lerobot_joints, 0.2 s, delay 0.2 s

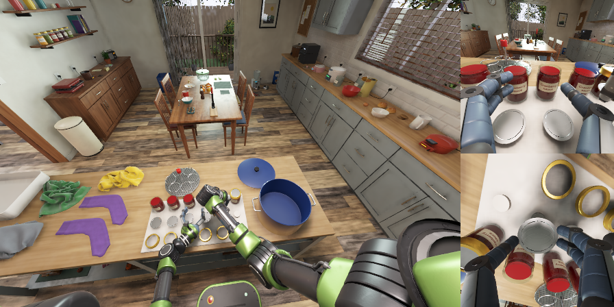R joints -35 16 78 -40 -95 -89, 513 0 978, 0 1 -100, -52 85 1, 60, tips 0 -39 146, 12 39 147, -12 38 147. L joints 7 -16 79 102 -56 -24, 515 152 980, 98 -12 -13, -12 -99 -1, 76, tips 0 47 146, 12 -46 147, -12 -46 147. Torso joints 826. Base. Camera 113 -8 1834, 70 -8 -71, -11 -99 0
{"right_j1.pos": -35.2, "right_j2.pos": 16.0, "right_j3.pos": 77.6, "right_j4.pos": -39.6, "right_j5.pos": -95.1, "right_j6.pos": -89.1, "right_grip.pos": 48, "right_thumb_x.pos": 0.0, "right_thumb_y.pos": -38.7, "right_thumb_z.pos": 145.5, "right_index_x.pos": 11.5, "right_index_y.pos": 39.1, "right_index_z.pos": 147.0, "right_middle_x.pos": -11.5, "right_middle_y.pos": 38.3, "right_middle_z.pos": 146.9, "left_j1.pos": 7.1, "left_j2.pos": -15.7, "left_j3.pos": 78.9, "left_j4.pos": 102.1, "left_j5.pos": -55.5, "left_j6.pos": -24.3, "left_grip.pos": 61, "left_thumb_x.pos": 0.0, "left_thumb_y.pos": 47.0, "left_thumb_z.pos": 145.5, "left_index_x.pos": 11.5, "left_index_y.pos": -46.5, "left_index_z.pos": 146.7, "left_middle_x.pos": -11.5, "left_middle_y.pos": -46.3, "left_middle_z.pos": 146.7, "t1.pos": 826.1, "forward.pos": 0.0, "left.pos": 0.0, "turn_left.pos": 0.0}

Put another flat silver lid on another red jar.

{"right_j1.pos": -30.1, "right_j2.pos": 19.8, "right_j3.pos": 76.7, "right_j4.pos": -39.6, "right_j5.pos": -94.2, "right_j6.pos": -95.0, "right_grip.pos": 36, "right_thumb_x.pos": 0.0, "right_thumb_y.pos": -35.4, "right_thumb_z.pos": 145.3, "right_index_x.pos": 11.5, "right_index_y.pos": 35.7, "right_index_z.pos": 146.9, "right_middle_x.pos": -11.5, "right_middle_y.pos": 36.0, "right_middle_z.pos": 146.8, "left_j1.pos": 7.0, "left_j2.pos": -15.7, "left_j3.pos": 79.0, "left_j4.pos": 102.1, "left_j5.pos": -55.5, "left_j6.pos": -24.2, "left_grip.pos": 60, "left_thumb_x.pos": 0.0, "left_thumb_y.pos": 47.0, "left_thumb_z.pos": 145.6, "left_index_x.pos": 11.5, "left_index_y.pos": -46.1, "left_index_z.pos": 146.7, "left_middle_x.pos": -11.5, "left_middle_y.pos": -45.9, "left_middle_z.pos": 146.7, "t1.pos": 826.1, "forward.pos": 0.0, "left.pos": 0.0, "turn_left.pos": 0.0}
